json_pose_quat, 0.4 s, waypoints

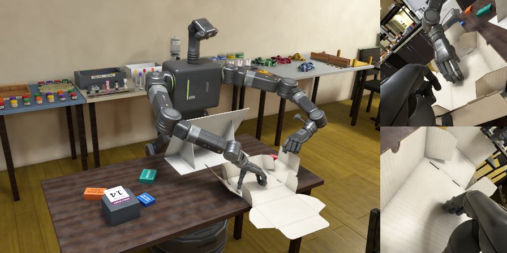R 537 24 14, 7 2 -100, 13 99 3, 96, tips 13 -13 123, 21 99 126, 4 98 124, -12 102 122, -28 101 104. L 541 236 120, 3 -29 -96, -9 95 -30, 27, tips 16 -18 106, 16 -76 108, 7 -44 74, -10 -40 66, -22 -39 60. Base. Camera 1576 -886 885, -80 45 -40, 48 88 3
{"right": {"position": [0.537, 0.024, 0.014], "rotation": [0.032, 0.065, 0.997, 0.013], "gripper": 0.096, "thumb": [0.013, -0.013, 0.123], "index": [0.021, 0.099, 0.126], "middle": [0.004, 0.098, 0.124], "ring": [-0.012, 0.102, 0.122], "little": [-0.028, 0.101, 0.104]}, "left": {"position": [0.541, 0.236, 0.120], "rotation": [0.007, -0.047, 0.988, -0.149], "gripper": 0.027, "thumb": [0.016, -0.018, 0.106], "index": [0.016, -0.076, 0.108], "middle": [0.007, -0.044, 0.074], "ring": [-0.010, -0.040, 0.066], "little": [-0.022, -0.039, 0.060]}, "base": [0.000, 0.000, 0.000]}

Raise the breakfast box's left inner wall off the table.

{"right": {"position": [0.532, 0.022, -0.004], "rotation": [0.027, 0.062, 0.998, 0.001], "gripper": 0.093, "thumb": [0.015, -0.007, 0.125], "index": [0.021, 0.100, 0.126], "middle": [0.004, 0.102, 0.125], "ring": [-0.012, 0.103, 0.122], "little": [-0.028, 0.102, 0.104]}, "left": {"position": [0.540, 0.180, 0.139], "rotation": [0.006, -0.048, 0.991, -0.128], "gripper": 0.026, "middle": [0.007, -0.044, 0.075], "ring": [-0.010, -0.041, 0.067], "little": [-0.021, -0.039, 0.060]}}
